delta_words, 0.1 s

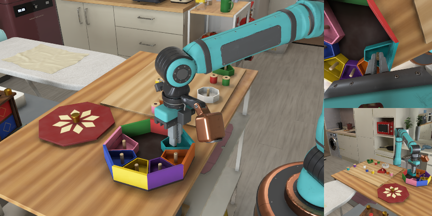R 26 538 716, 0 100 0, 74 0 68, 9. Base. Camera 579, -1 52 86, 100 2 0

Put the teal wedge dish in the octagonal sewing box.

R down 5 away 1 tipaway 0 open 11 B500500500
